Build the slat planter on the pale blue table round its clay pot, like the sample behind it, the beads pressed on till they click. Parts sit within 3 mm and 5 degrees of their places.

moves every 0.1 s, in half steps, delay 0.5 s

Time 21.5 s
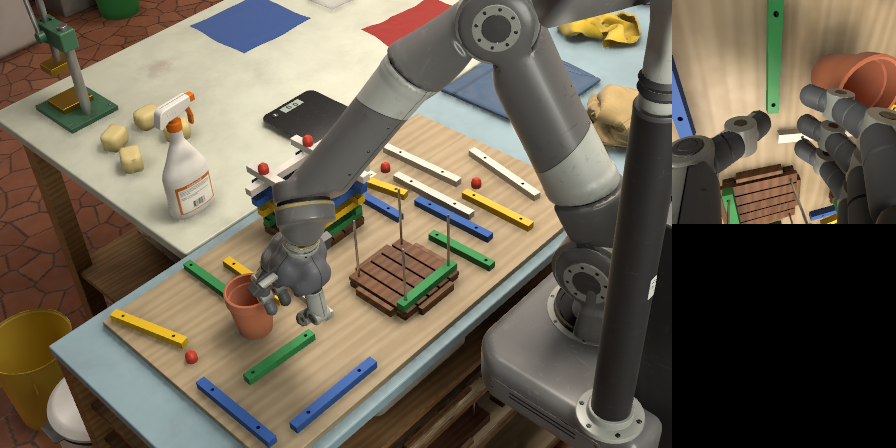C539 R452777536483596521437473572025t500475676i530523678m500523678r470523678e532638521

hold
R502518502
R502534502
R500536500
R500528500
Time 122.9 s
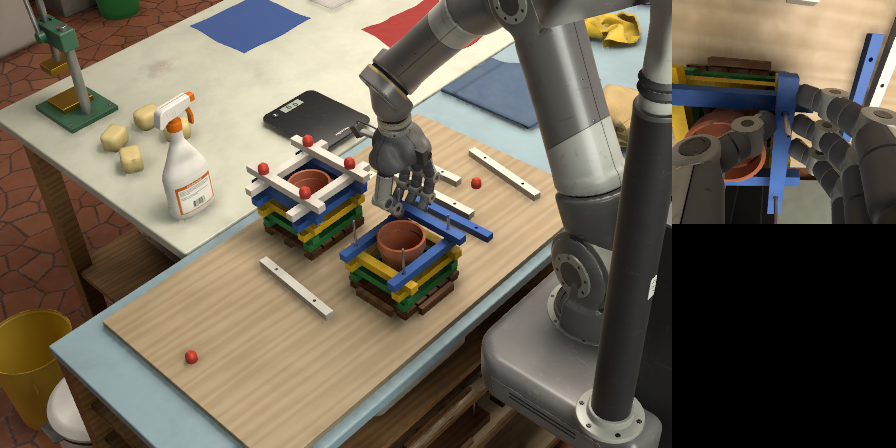C539 R505771596505600505569493573013t500481675i530518678m500517678r470515678e550637535

Ri500501500r500504500
Rt500499500m500501500
Rt500499500m500501500
Rt500499500
Rt500499500
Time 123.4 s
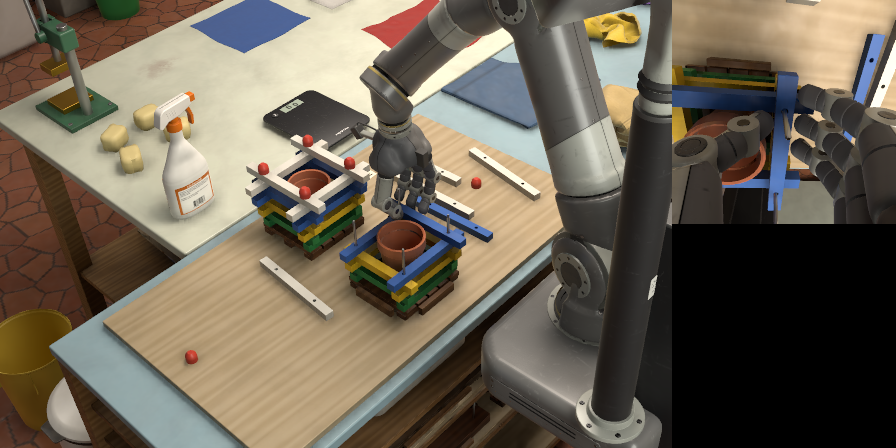C539 R505771596505600505569493573021t500477676i530522678m500521678r470519678e550637535

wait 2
R500482500
R500466500500498500500t500498500i500502500m500502500r500502500
R502464500500486500500
R504472500500470500500
R512478506500456502500
R522484508498448500500
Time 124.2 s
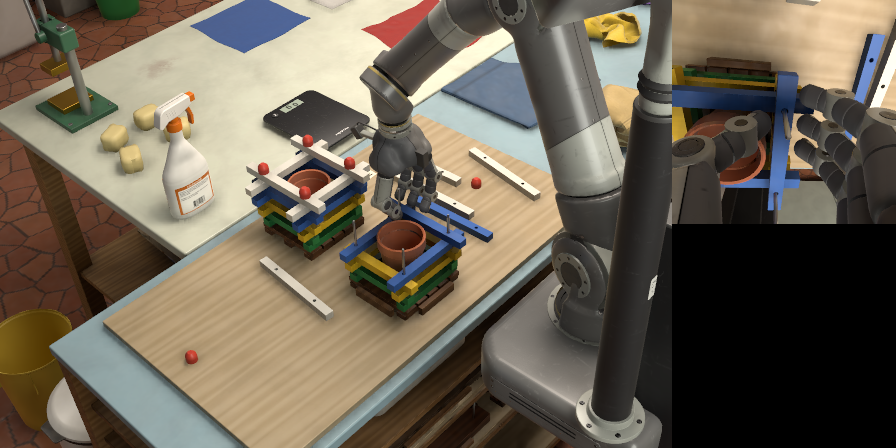C539 R505770596505600505569493573024t500475676i530523678m500523678r470523678e550636534

R528492512498444500500
R528500512498442500500
R528506512498442500500
R528510512498442500500
R528514512498442500500e520502516
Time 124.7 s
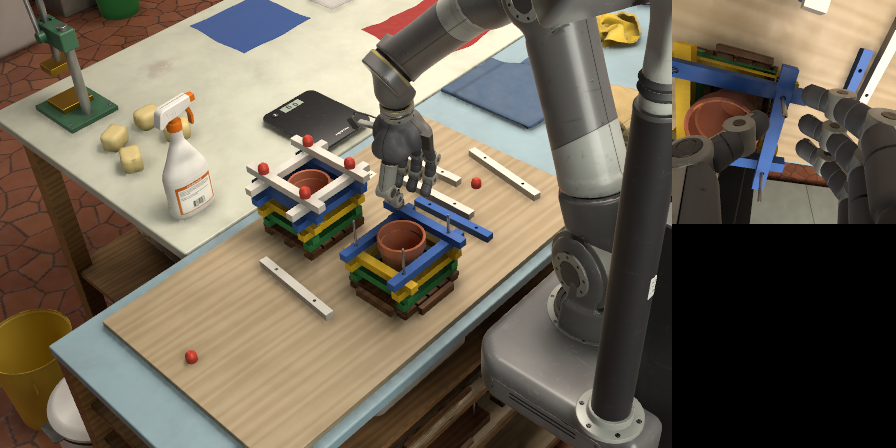C539 R507763596503600506551494586028t500473676i530525678m500524678r470524678e554634531

R528514512498442500500e520502518
R526514512500442500500e516504516
R524516512500442500500
R526518510498442500500
R526518510498442498500
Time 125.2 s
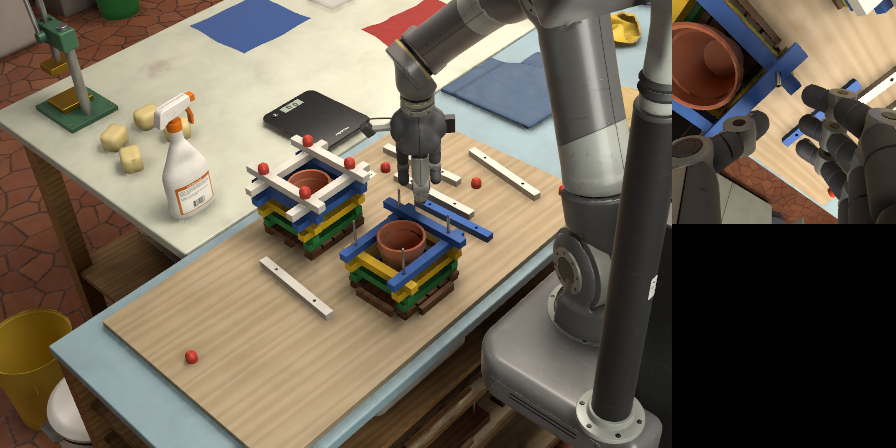C539 R515763600500600505493495600028t500473676i530525678m500525678r470524678e560634533

R524518510500442498500
R522518510500442500500
R524520510500442500500
R524520510500442498500
R522520510500442498500
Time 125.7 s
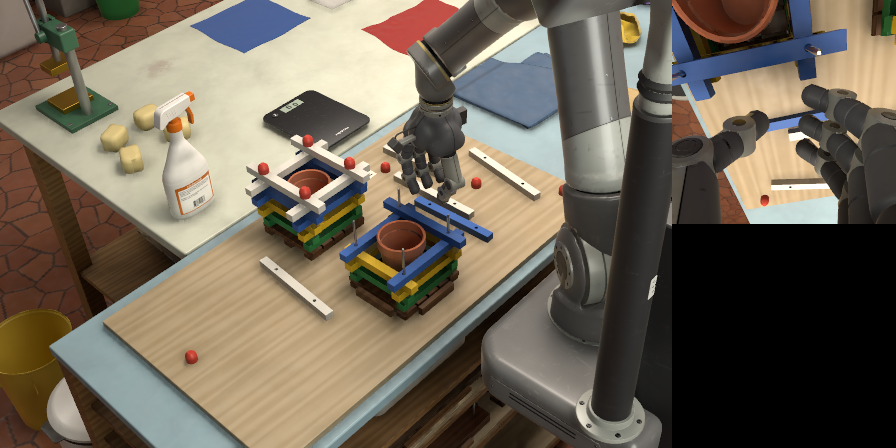C539 R522768603497600502440497580028t500473676i530525678m500525678r470524678e564635538

R520522510500444498500
R522522510500444498500
R520522508500442500500
R518524508500442500500
R518524508500442498500
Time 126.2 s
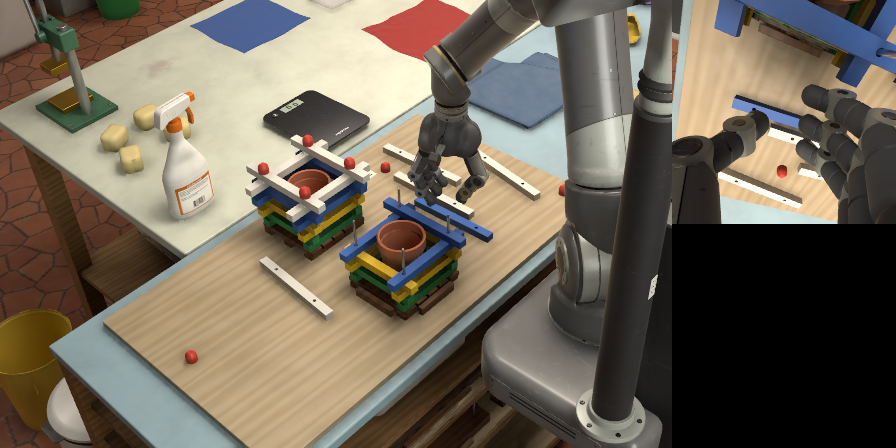C539 R529773606498600501406498535028t500473676i530525678m500525678r470524678e569638544

R518524508500442498500e524516524
R516526506500444498500e524518526
R514526506502446500500
R510526504502450500500
R508524502500464498500
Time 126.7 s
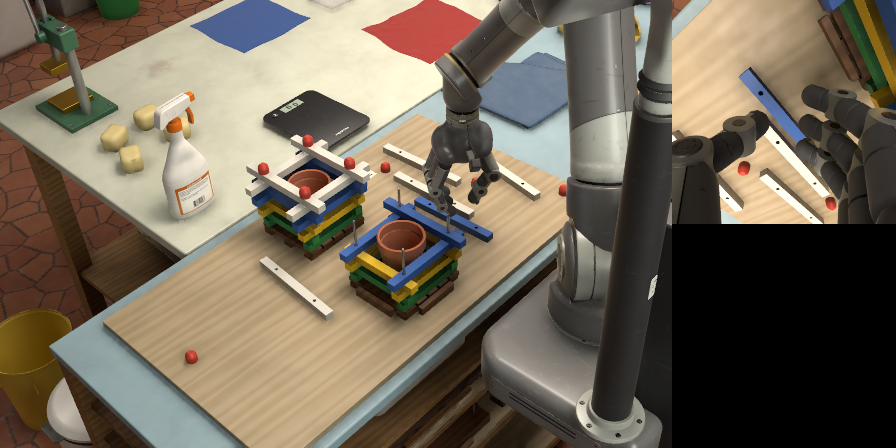C539 R534780609498600500402498479028t500473676i530525678m500525678r470524678e573641550

R504522502500478500500
hold
R500504498
R500500498
hold
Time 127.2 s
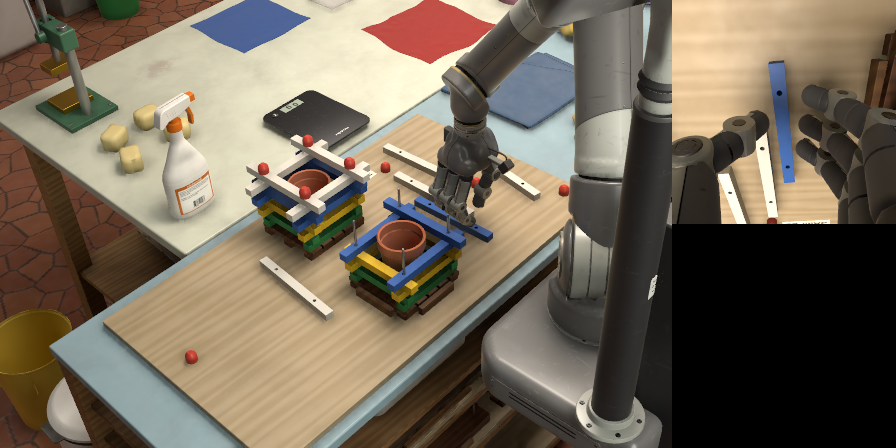C539 R538786610500600500423500436028t500473676i530525678m500525678r470524678e578645556

R500502500
R500516500
R500532500
R500536500
R500530500
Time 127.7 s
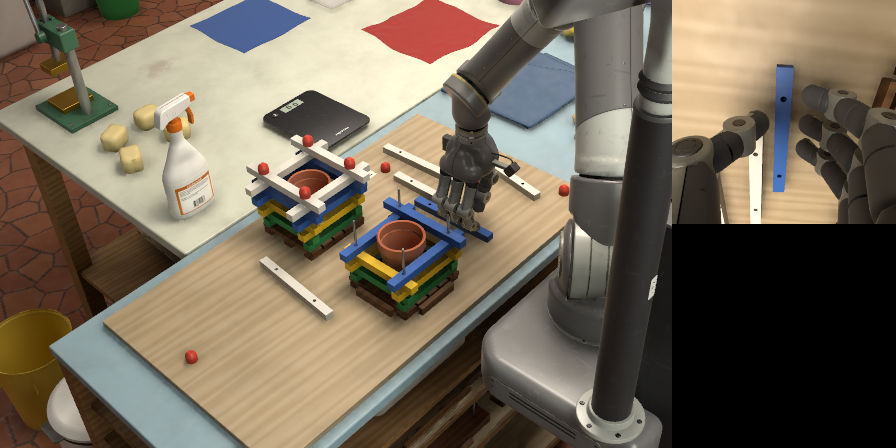C539 R539790611500600500430500429028t500473676i530525678m500525678r470524678e579647558

R500516500
R500506500
hold
hold
R500500500t500504500i500496500m500496500r500495500
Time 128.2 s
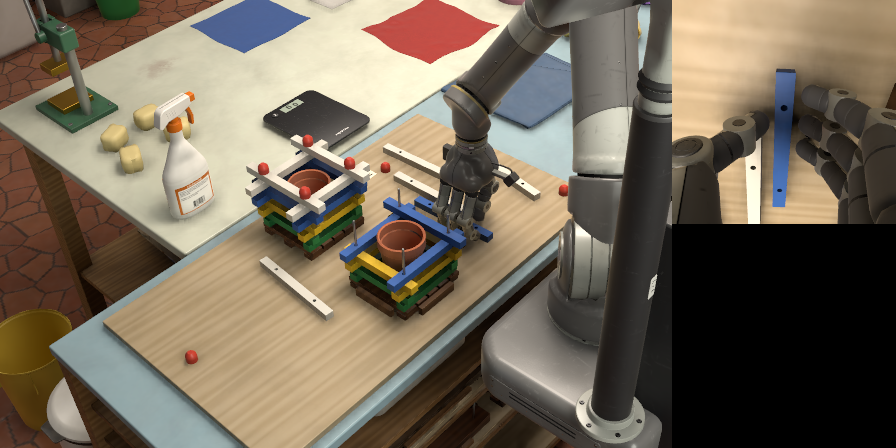C539 R539797611500600500429499429028t500473676i530525678m500525678r470524678e578650563

Rt500511500i500489500m500489500r500489500
Rt500506498i500497499m500497499r500496499
Rt500515494i500493497m500492497r500492497
Rt500522490i500489496m500489496r500488495
Rt500522490i500487496m500487496r500487495
Rt500521491
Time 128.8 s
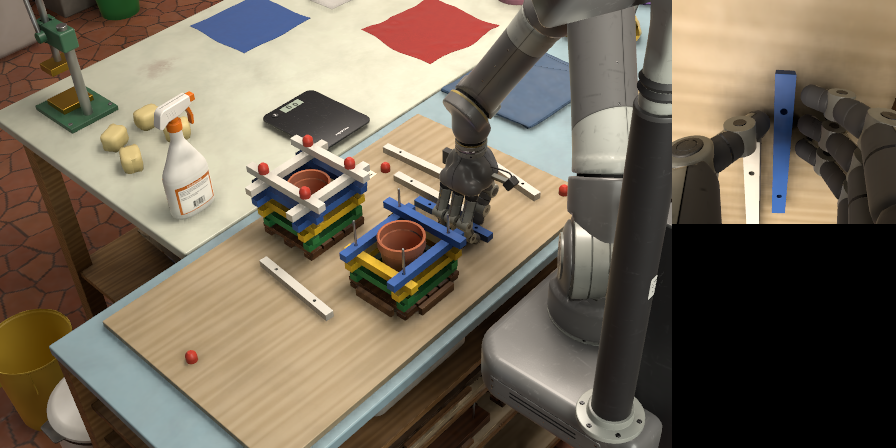C539 R538798611500600500429500429025t500475676i530523678m500523678r470522678e578651563

hold
hold
R500482500
R500460498
R496430492
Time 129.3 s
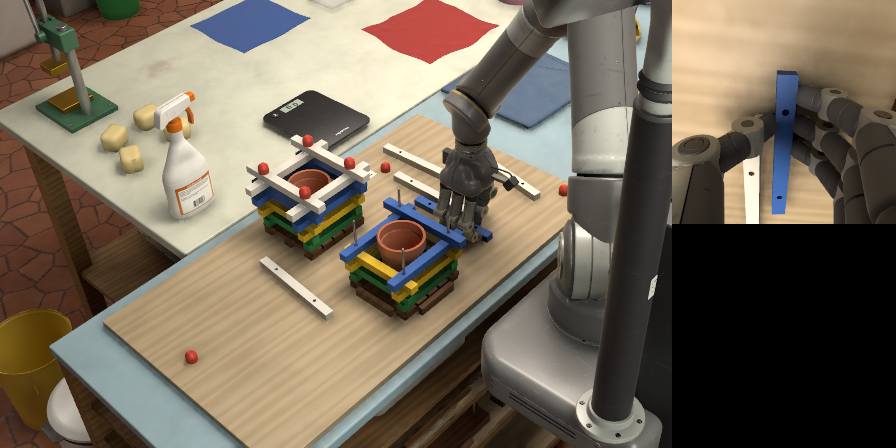C539 R538798611500600500429500429012t500482674i530518677m500517677r470517677e578651563

R490404488
R480394474498500502500
R470396458
R458406444496500502500
R448418434
R444430426496502502500
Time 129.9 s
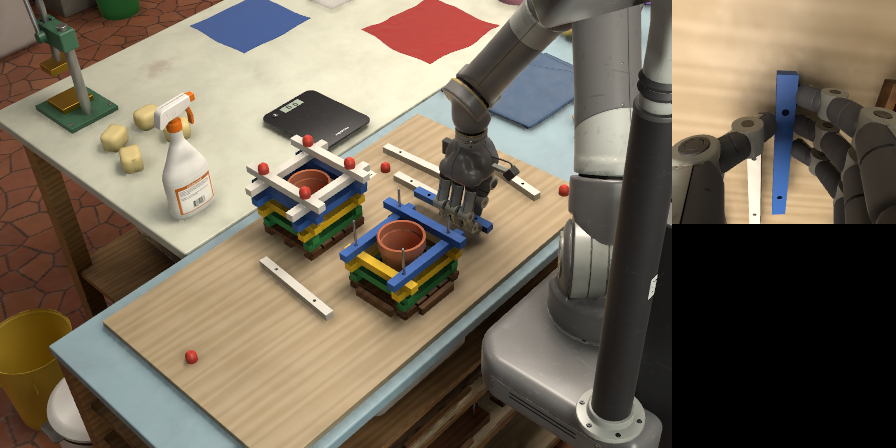C539 R538786610500600500429500429012t500482674i530518677m500517677r470517677e579643553

R440438418
R436450412496500502500
R432460410496500502500
R430472410496500502500
R430484408496500504500
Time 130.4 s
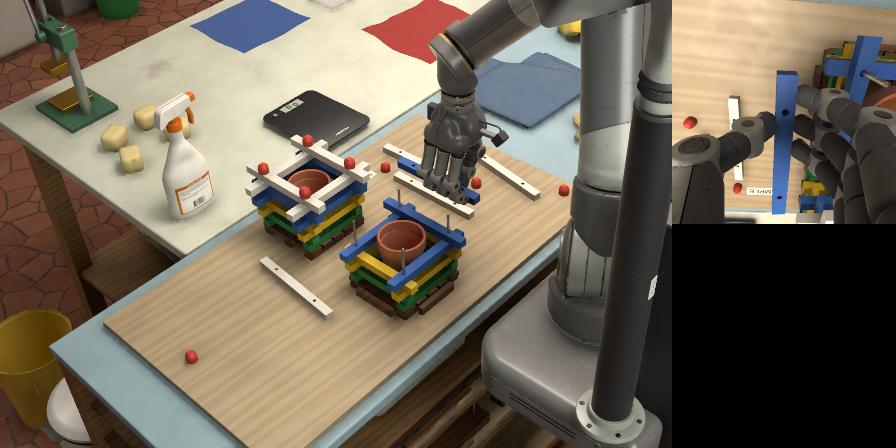C539 R527760595498600499429498429012t500482674i530518677m500517677r470517677e573631528

R434504410
R440522420
R460532448
R482532476498500502500
R494522492
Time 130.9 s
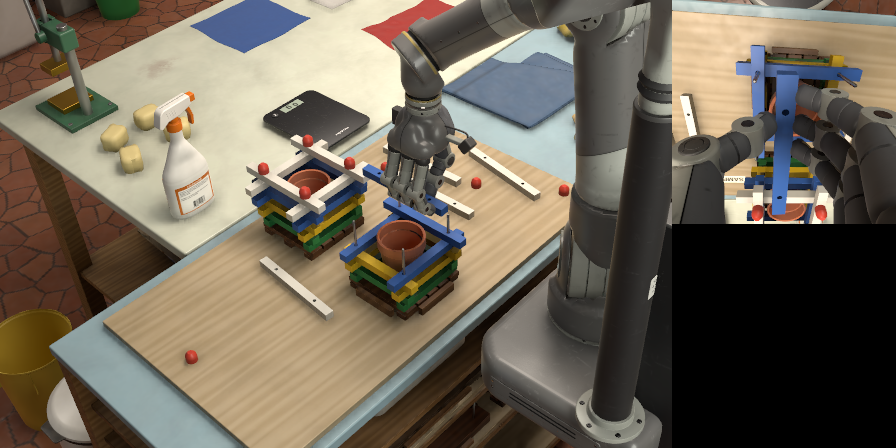C539 R510748571497600497429495430012t500482674i530518677m500517677r470517677e566628507

hold
hold
Rt500520491m500487495
R502500502
R506500508
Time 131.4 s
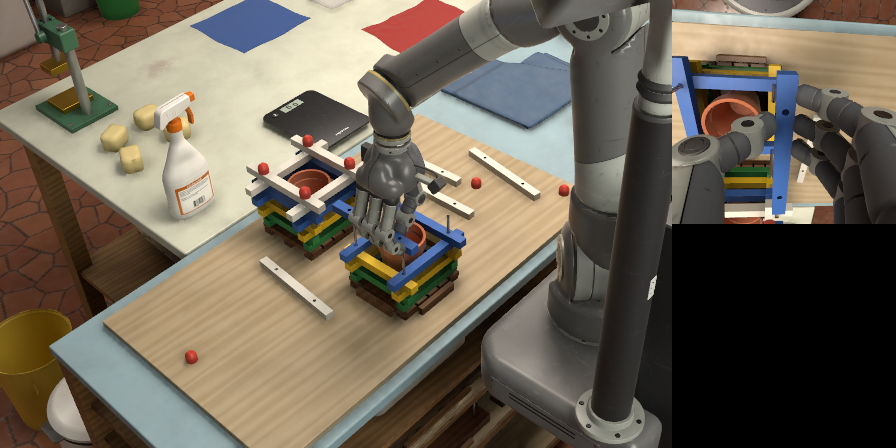C539 R499755555496600496429494430012t500482674i530518677m500517678r470517677e565628510

R508502514
R508504516
R506506512
R504506506
R502508502
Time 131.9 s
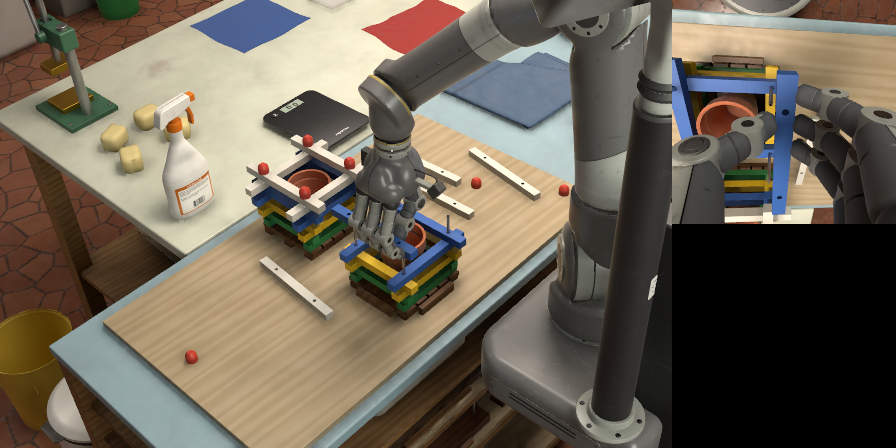C539 R499755556495600496429494430012t500482674i530518677m500517677r470517677e565628510

R500514500e506502522
R498522500
R500540500
R500556500
R500552500
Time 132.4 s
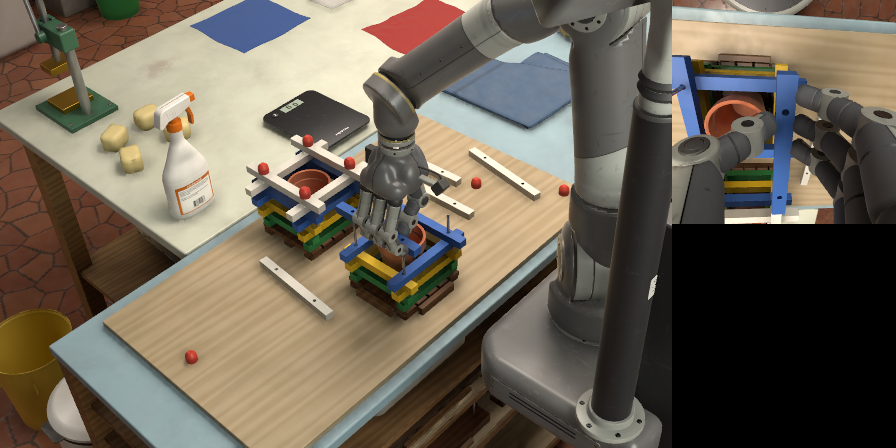C539 R500757558495600495429493430012t500482674i530518677m500517677r470517677e566628513

R500538500t500515495i500490497m500490497r500490497
R500520498t500505498i500497499m500497499r500497499
Rt500499500i500501500m500501500r500501500
Rt500498500i500502500m500502500r500502500
Rt500498500i500503500m500503500r500503500
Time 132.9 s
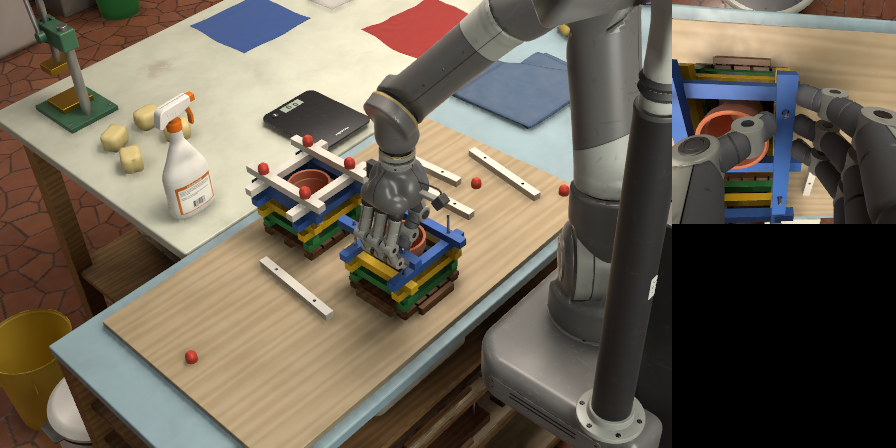C539 R500767559496600495429493430012t500482674i530518677m500517677r470517677e566631527

hold
hold
Rt500498500i500501500m500502500r500502500
Rt500497500i500501500
Ri500501500
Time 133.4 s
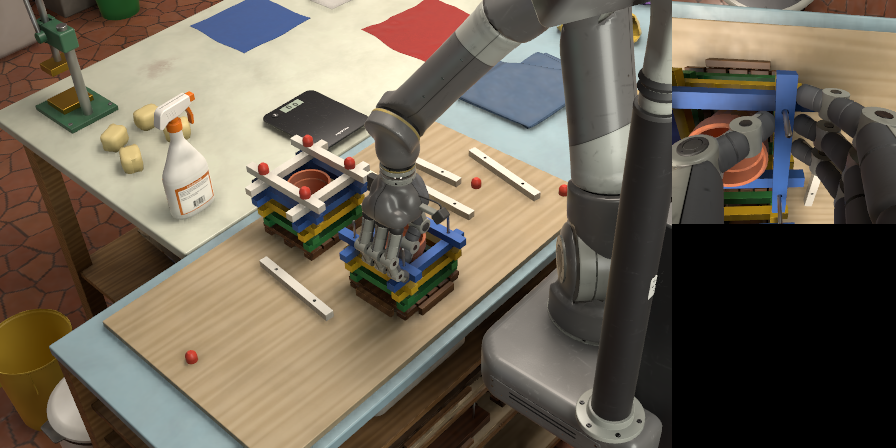C539 R500771558495600495429493430016t500480675i530519678m500519678r470519678e565632530

Ri500501500m500501500r500501500
Rt500498500
Rt500499501
R500498500
R500482500
R500462500t500498500i500502500m500502500r500502500
R502436502
R506418508500502500500
R522430534500504498500
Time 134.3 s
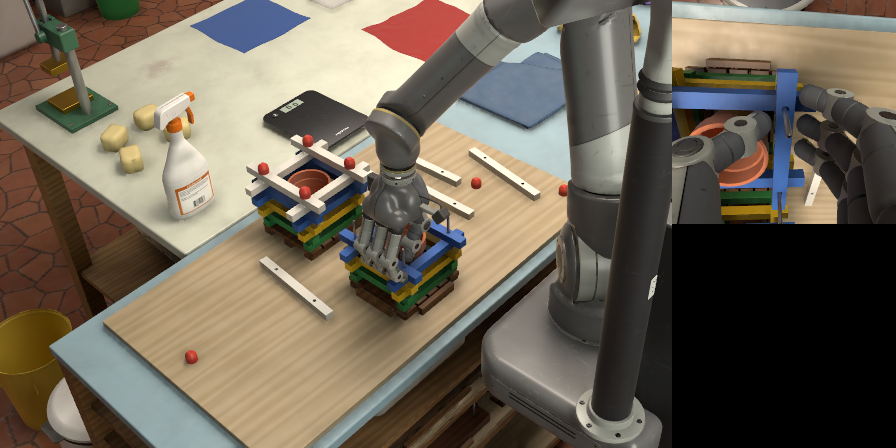C539 R500771558495600496429493430024t500475675i530522678m500523678r470523678e566632530

R540456562500504498500
R556484586500504498500
R564504596500506498500
R564518598500506498500
R564526598502506498500
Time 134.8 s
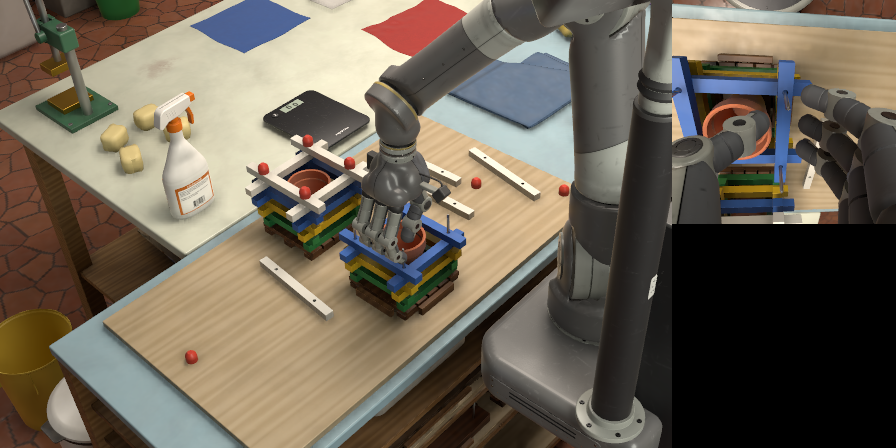C539 R501758559495600496428494431028t500473676i530524678m500524678r470524678e566628514

R564532598502506498500e536524578
R564534596502506498500e538528578
R564538596504506498500e532530574
R562540594504506498500
R560540592504506498500
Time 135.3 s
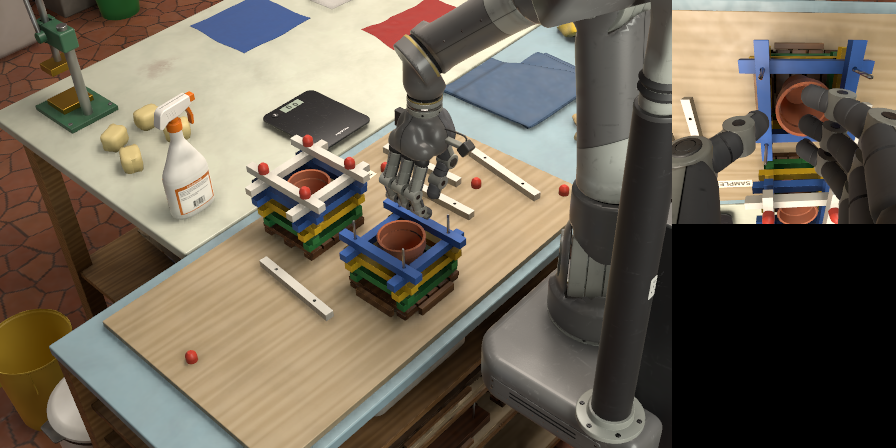C539 R517755585496600496425495434029t500473676i530524678m500525678r470525678e572631526

R560542594504506498500
R560546592502506498500
R560548592502506498500
R558550592504504498500
R558552590504506496500
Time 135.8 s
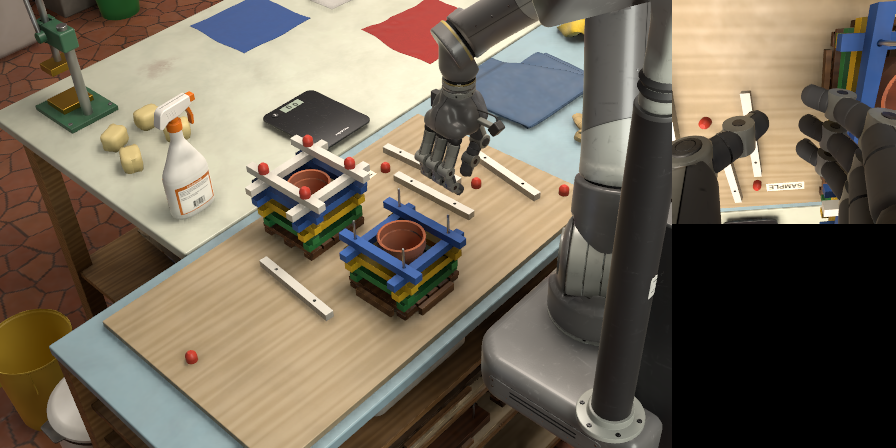C539 R535765611497600497421496439029t500473676i530524678m500525678r470525678e581640547

R556552586
R550552578504504498500
R536544556
R518530532
R506514514
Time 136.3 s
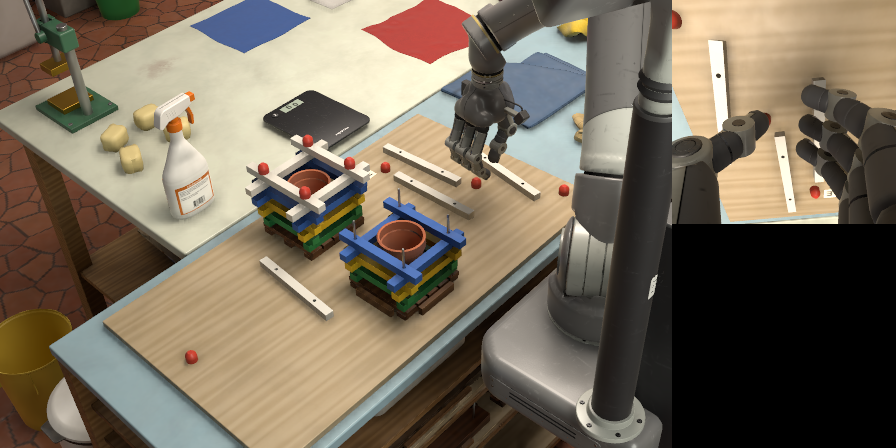C539 R551778637499600498418498443029t500473676i530524678m500525678r470525678e587655566

hold
hold
hold
R498518500500502500500e508512506
R500534500e508520514
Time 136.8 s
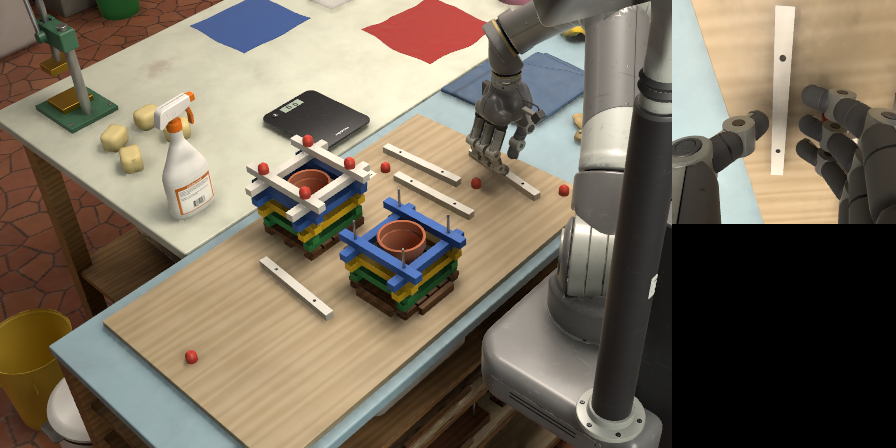C539 R561789653500600499416500445029t500473676i530524678m500525678r470525678e589666576

R500536502
R500528500
R500518498
R500508500
hold
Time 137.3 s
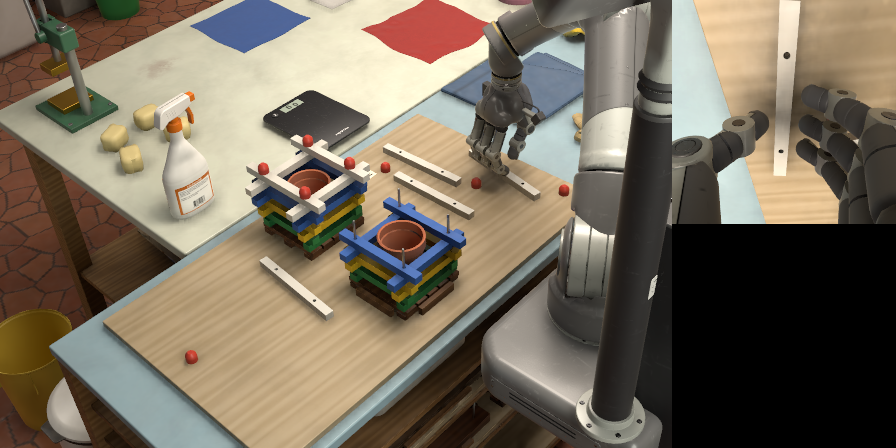C539 R561792653500600500416500446029t500473676i530524678m500525678r470525678e590668577

hold
Rt500504500i500497500m500496500r500496500
Rt500511500i500489500m500489500r500489500
Rt500506498i500498499m500497499r500497499
Rt500514495i500493498m500493498r500493498
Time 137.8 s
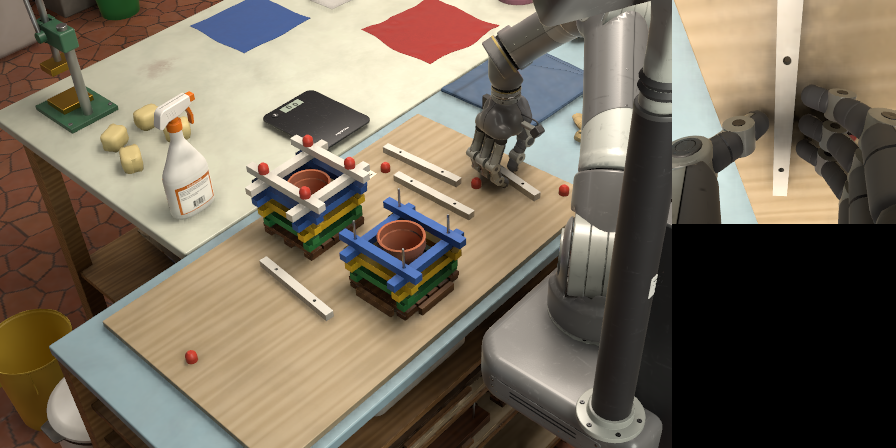C539 R561798653500600500416500446029t500473676i530524678m500525678r470525678e590670579

Rt500521491i500489496m500489496r500489496
Rt500522491i500487496m500487496r500487496
Rt500520491
hold
hold
R500480500
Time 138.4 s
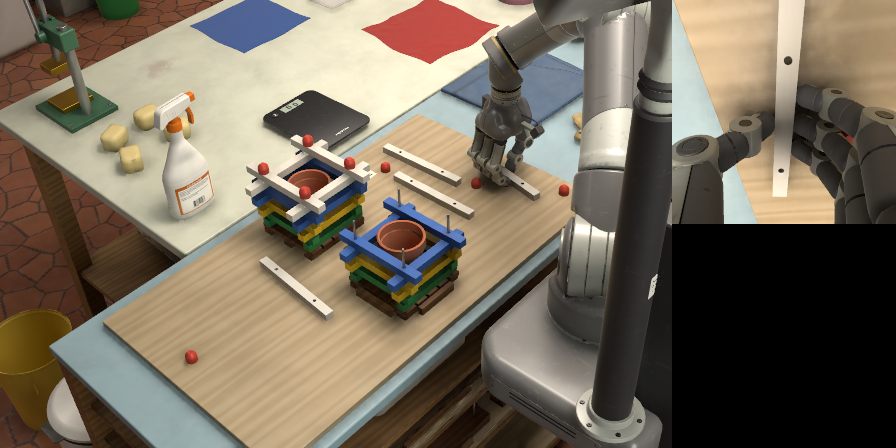C539 R561798653500600500416500446014t500481674i530519677m500519677r470518677e590670579

R498458496500502500500
R490430482500520502500
R478410464500542502500
R464410440498552502500
R452424420498556502500
R446438410498558502500
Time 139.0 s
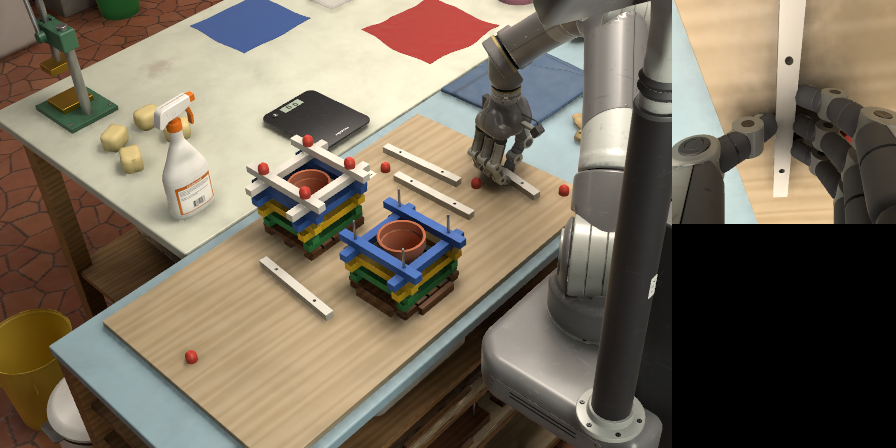C539 R561795653500600500416500446012t500482674i530518677m500518677r470518678e590668577

R442446406498558504500
R440454402498558504500
R440458400498558504500
R438462400500556504500
R438464398500556504500
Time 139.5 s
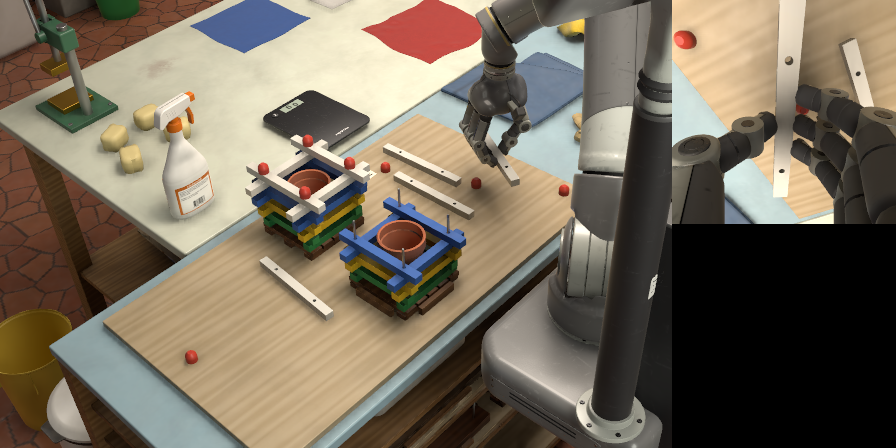C539 R552773638498600501401498487012t500482674i530518677m500518677r470518678e582647558

R438468396500558504500
R438472396500554502500
R438476398498538502500
R436480398498522502500
R438486400
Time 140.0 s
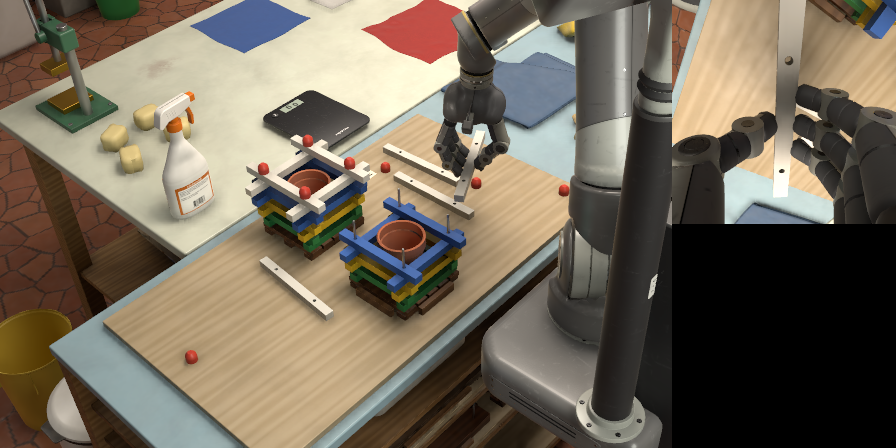C539 R536761610495600503409494541012t500482674i530518677m500518677r470518678e572633533

R442494406498502500500
R458506430
R476512460
R488510484
hold
